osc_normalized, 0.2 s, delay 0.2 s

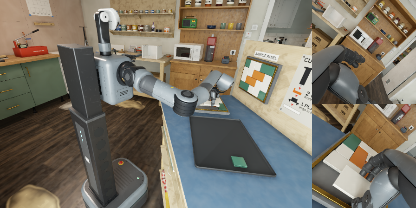R 519 -464 69, 8 7 -99, 83 54 11, 46, tips 16 13 124, 26 76 124, 6 75 125, -13 42 57. L 494 277 251, 67 -73 -15, -74 -67 -6, 96, tips 17 13 122, 29 -106 123, 6 -107 125, -18 -107 121. Base. Camera -433 -787 509, 68 58 -45, 66 -75 2

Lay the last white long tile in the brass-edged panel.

[0.001, -0.001, -0.004, 0.003, 0.007, -0.001, 0.35, 0.000, 0.000, 0.000, 0.000, 0.000, 0.000, 0.000, 0.000, 0.000, 0.000, 0.000, 0.000, 0.000, 0.000, 0.000, 0.000, 0.000, 0.000, -1.00, 0.000, 0.000, 0.000, 0.000, 0.000, 0.000, 0.000, 0.000, 0.000, 0.000, 0.000, 0.000, 0.000, 0.000, 0.000]
